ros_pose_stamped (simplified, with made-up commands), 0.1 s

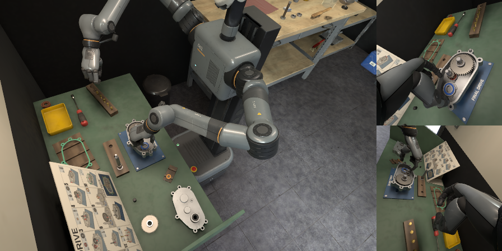R 569 -191 1069, 1 0 -100, 58 81 0, 7, tips 17 30 108, 25 63 109, 6 44 75, -13 40 66. L 508 116 949, -13 6 -99, -87 47 14, 35, tips 17 -10 123, 27 -80 125, 6 -44 74, -13 -40 66. Base. Camera 679 599 1807, -37 -44 -82, -85 52 10
right_pose: {position: {x: 0.5688, y: -0.1908, z: 1.0690}, orientation: {x: 0.305, y: 0.952, z: 0.000, w: 0.003}}
right_gripper: {position: 0.0066}
right_thumb: {thumb_x: 0.0168, thumb_y: 0.0303, thumb_z: 0.1079}
right_index: {index_x: 0.0254, index_y: 0.0627, index_z: 0.1095}
right_middle: {middle_x: 0.0056, middle_y: 0.0440, middle_z: 0.0751}
right_ring: {ring_x: -0.0131, ring_y: 0.0403, ring_z: 0.0665}
left_pose: {position: {x: 0.5080, y: 0.1163, z: 0.9486}, orientation: {x: 0.511, y: -0.857, z: -0.056, w: 0.040}}
left_gripper: {position: 0.0354}
left_thumb: {thumb_x: 0.0167, thumb_y: -0.0098, thumb_z: 0.1235}
left_index: {index_x: 0.0265, index_y: -0.0798, index_z: 0.1251}
left_middle: {middle_x: 0.0056, middle_y: -0.0436, middle_z: 0.0744}
left_ring: {ring_x: -0.0131, ring_y: -0.0402, ring_z: 0.0665}
base: {forward: 0.0000, left: 0.0000, turn_left: 0.000}

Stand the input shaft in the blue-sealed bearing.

right_pose: {position: {x: 0.5689, y: -0.1910, z: 1.0691}, orientation: {x: 0.305, y: 0.952, z: 0.000, w: 0.003}}
right_index: {index_x: 0.0257, index_y: 0.0627, index_z: 0.1094}
right_middle: {middle_x: 0.0056, middle_y: 0.0441, middle_z: 0.0752}
right_ring: {ring_x: -0.0132, ring_y: 0.0404, ring_z: 0.0657}
left_pose: {position: {x: 0.5081, y: 0.1163, z: 0.9584}, orientation: {x: 0.511, y: -0.857, z: -0.057, w: 0.041}}
left_gripper: {position: 0.0333}
left_thumb: {thumb_x: 0.0167, thumb_y: -0.0117, thumb_z: 0.1236}
left_index: {index_x: 0.0269, index_y: -0.0795, index_z: 0.1251}
left_middle: {middle_x: 0.0056, middle_y: -0.0436, middle_z: 0.0745}
left_ring: {ring_x: -0.0133, ring_y: -0.0400, ring_z: 0.0658}
